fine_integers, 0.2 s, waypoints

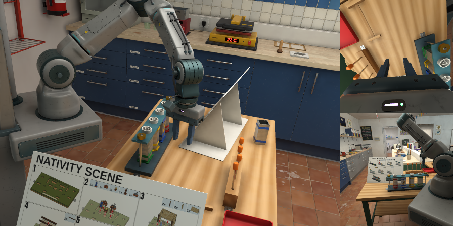R 324 -392 184, 2 -1 -100, -39 92 -1, 39. Base. Camera -248 -1070 714, 54 71 -45, 82 -57 8
32429,-39217,18448,-6284,30633,-168,3941,0,0,0

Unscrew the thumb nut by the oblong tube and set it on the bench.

30369,-35752,18440,1180,31309,-31,3940,-31,7,-11
